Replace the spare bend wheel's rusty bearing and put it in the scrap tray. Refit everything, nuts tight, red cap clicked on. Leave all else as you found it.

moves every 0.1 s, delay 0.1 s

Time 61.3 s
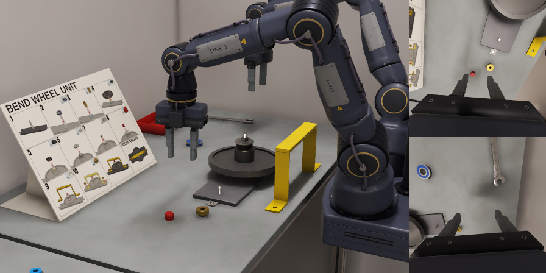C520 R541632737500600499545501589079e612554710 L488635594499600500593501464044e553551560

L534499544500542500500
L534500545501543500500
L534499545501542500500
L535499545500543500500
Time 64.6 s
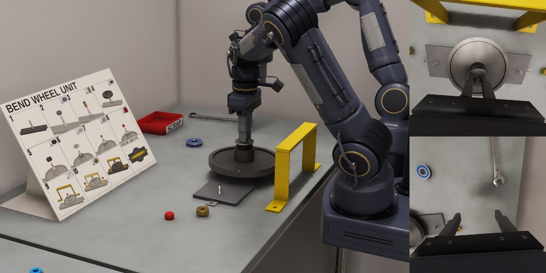C520 R541632737500600499545501589079e612554710 L526643644501600500455501410018e544553574

L500499500500456500500
L500499500500446500500
L500499500500447500500
L500499500500447500500
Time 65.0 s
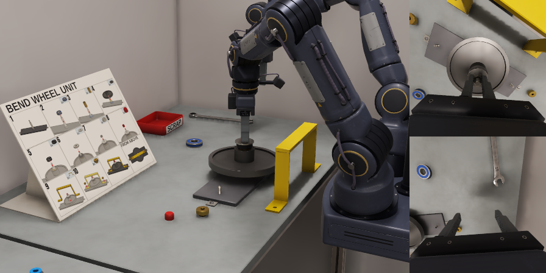C520 R541632737500600499545501589079e612554710 L526643644500600501505501400018e546552576

L501499499500445500500
L501499499500447500500
L501499499500446500500
L501499499500446500500
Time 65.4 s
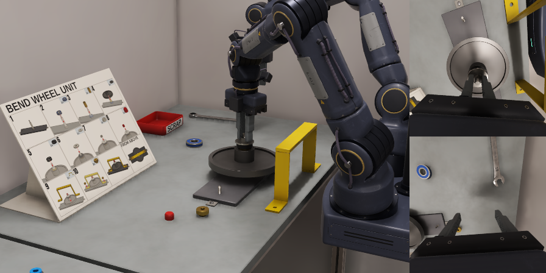C520 R541632738500600499545501589079e612554710 L526643645500600501574501432018e550550578

L501499499499447500500
L501499499499446500500
L501499499500445500500
L501499499500446500500
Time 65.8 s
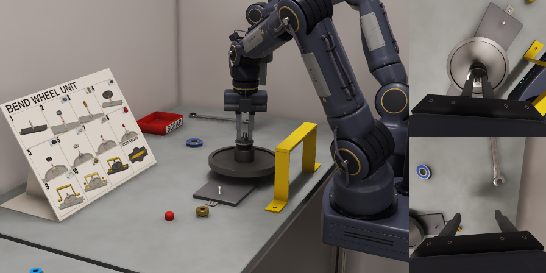C520 R541632738500600499545501589079e612554710 L525643645499600500600501504018e553548580

L502499499500446500500
L502499499500446500500
L502499499500447500500
L502500499500447500500
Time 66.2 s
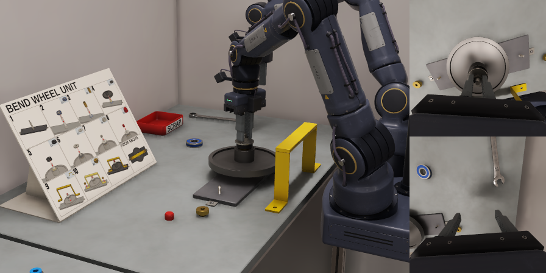C520 R541632738500600499545501589079e612554710 L525643645499600500567501574018e556547582

L502500499500447500500
L502500500500446500500
L502500500500447500500
L502500500500447500500
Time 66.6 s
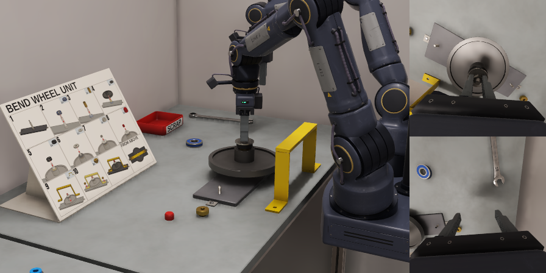C520 R541632737500600499545501589079e612554710 L525643644499600499495501600018e559546585

L502500500500446500500
L502500500500446500500
L502500500500451500513
L501500500501468500500
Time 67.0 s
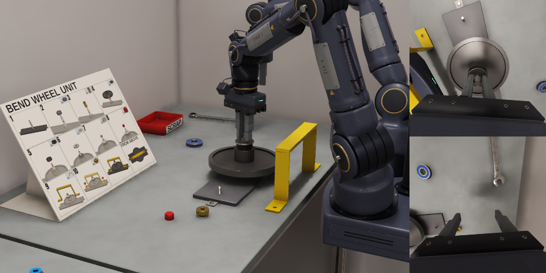C520 R541632737500600499545501589079e612554710 L525643644500600499426501568018e562545587

hold
L501500499500498500500
L501499499
hold
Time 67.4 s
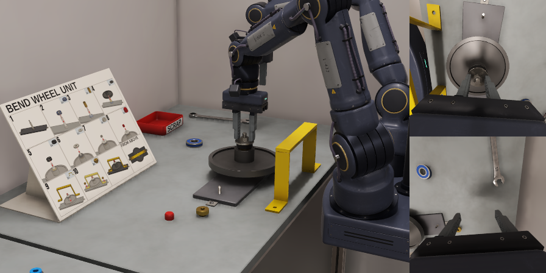C520 R541632738500600499545501589079e612554710 L525643644500600500410500544031e563545588

hold
hold
L501500499500521500500
L501500499500543500500
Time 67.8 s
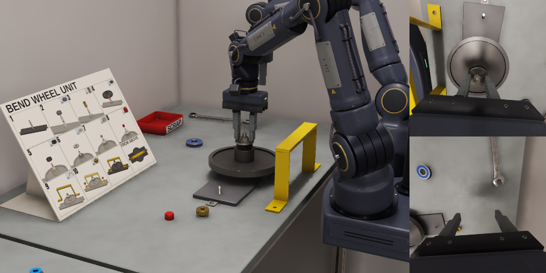C520 R541632738500600499545501589079e612554710 L525643644500600500410500544031e563545588

L501500499500552500500
L501499500500552500500
L500499500500553500500
L500499499500552500500
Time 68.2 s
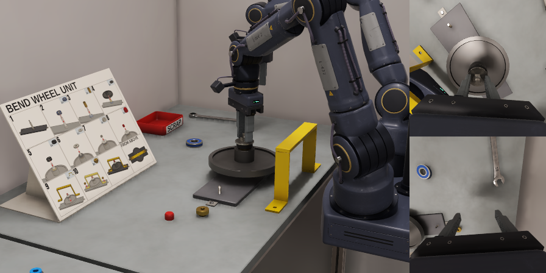C520 R541632738500600499545501589079e612554710 L526643645500600499467501594031e560546586

L501500499500552500500
L501500499500552500500
L501499499500552500500
L501499499500552500500
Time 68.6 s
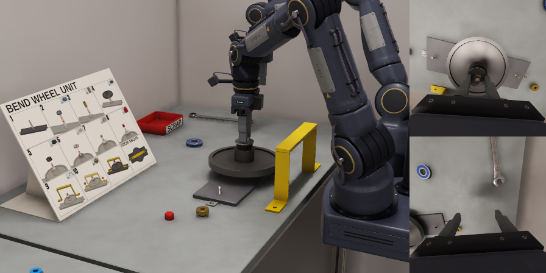C520 R541632738500600499545501589079e612554710 L525643645499600499541501591031e557547584

L501499499500551500500
L501500499500553500500
L501500499500553500500
L501499499500552500500
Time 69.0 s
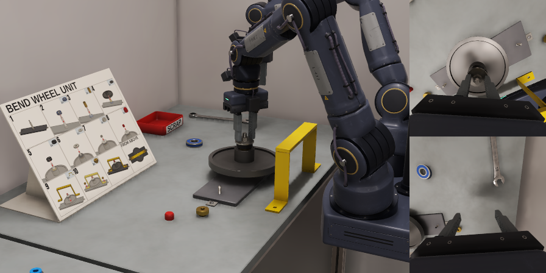C520 R541632738500600499545501589079e612554710 L526643645499600500592501538031e554548581

L501499499500552500500
L500499499500552500500
L500500499500553500500
L501500500500552500500
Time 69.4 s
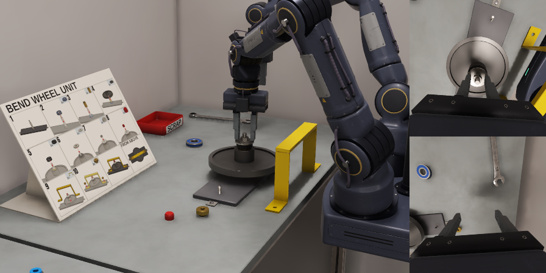C520 R541632738500600499545501589079e612554710 L526643644500600500593500463031e551549579

L501499500500552500500
L501499499500552500500
L500500499500552500500
L501500499500548500500
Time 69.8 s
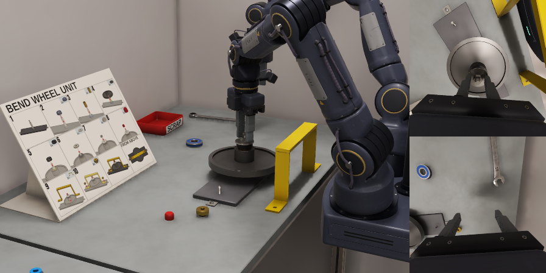C520 R541632738500600499545501589079e612554710 L526643644500600500542500409031e548551577

L501499500501530500500
L501499499501511500500
L500499499500502500500
L500500499500500500478
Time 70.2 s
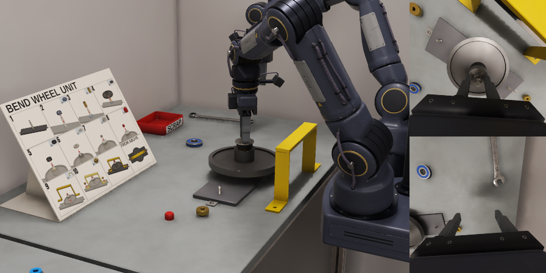C520 R541632738500600499545501589079e612554710 L526643644500600501506501400031e546552576

L501500500
hold
hold
hold
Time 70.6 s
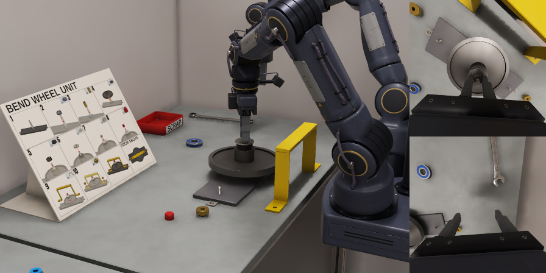C520 R541632737500600499545501589079e612554710 L526643644500600501506501400019e546552576

hold
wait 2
L500499500500478500500
L500499500500455500500
L500499500500445500500
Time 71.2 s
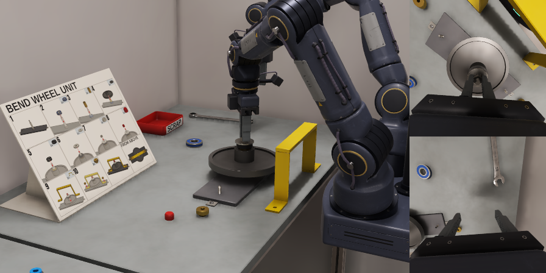C520 R541632737500600499545501589079e612554710 L526643644500600500527500404018e547552576

L500499499500445500500
L500499499500444500500
L501499499500444500500
L501499499500444500500
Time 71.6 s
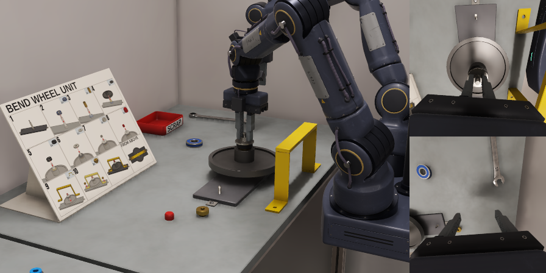C520 R541632738500600499545501589079e612554710 L526643645500600501588500453018e550550578

L501499499499445500500
L501499499499445500500
L501499499500445500500
L501499499500444500500
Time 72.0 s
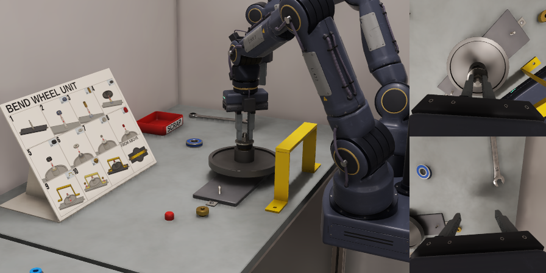C520 R541632738500600499545501589079e612554710 L525643645499600500595501531018e553548580

L502499499500445500500
L502499499500444500500
L502499499500445500500
L502499499500446500500
